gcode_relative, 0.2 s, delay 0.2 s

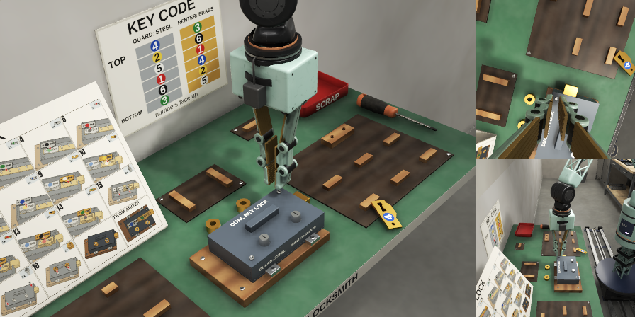R 823 75 104, 1 1 -100, -91 41 -1, 12. Base. Camera 619 887 750, 26 -77 -59, -96 -26 -8

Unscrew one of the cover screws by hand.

G91 G1 X-0.1 Y-0.3 Z-0.5 A0.1 B0.1 C-0.3 S12.0
